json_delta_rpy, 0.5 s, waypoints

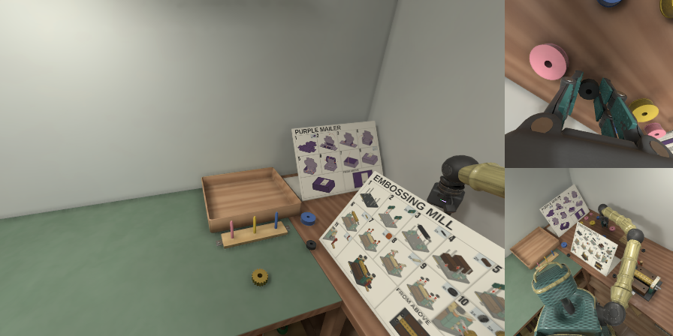R 1005 -168 48, 14 -2 -99, 21 98 1, 31. Base. Camera 127 49 596, 74 48 -47, 55 -84 0

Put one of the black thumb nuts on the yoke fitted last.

{"arm": {"position": {"x": -110.2, "y": -48.9, "z": 36.4}, "rotation": {"roll": 1.2, "pitch": 2.6, "yaw": -24.6}, "grip": 0.20}, "base": {"forward": 0.3, "left": 0.0, "turn_left": 0.0}}
